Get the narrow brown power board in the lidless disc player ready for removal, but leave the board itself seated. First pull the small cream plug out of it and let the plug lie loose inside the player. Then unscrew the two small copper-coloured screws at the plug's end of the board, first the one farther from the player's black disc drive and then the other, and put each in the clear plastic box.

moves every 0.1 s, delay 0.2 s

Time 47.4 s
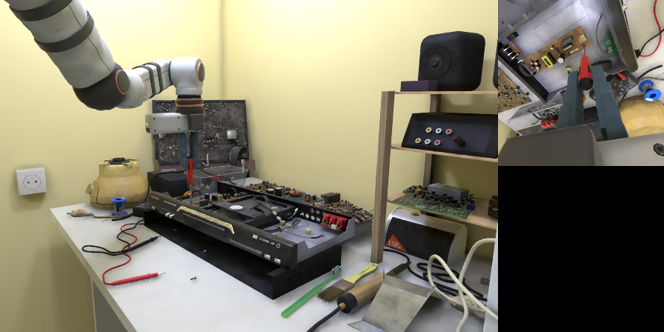C511 R468545470500600500429500430014e441498409

R495503499500442499500
R495503498500442499500
R495503497500441499500
R496503497500441499500
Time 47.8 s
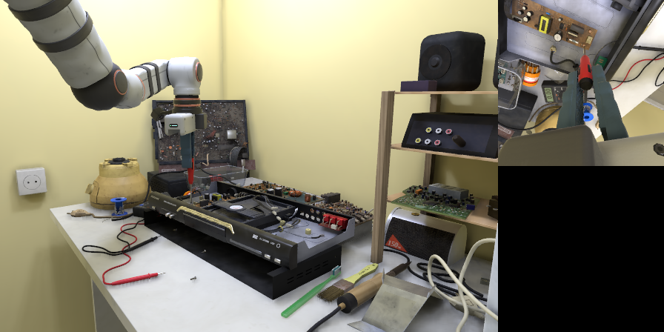C511 R466545470500600500508500400014e440499408

R497503496500442500500
R497503496500442500500
R498503496500441499500
R499503496500441499500
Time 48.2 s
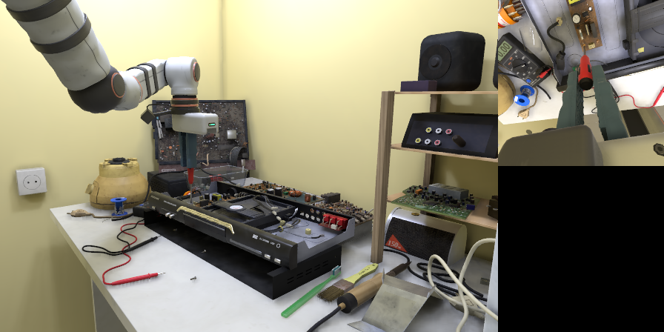C511 R466545469499600500582501442014e439500407

R500503496500442500500
R501503496500442501500
R502503497500441500500
R502503497500441500500
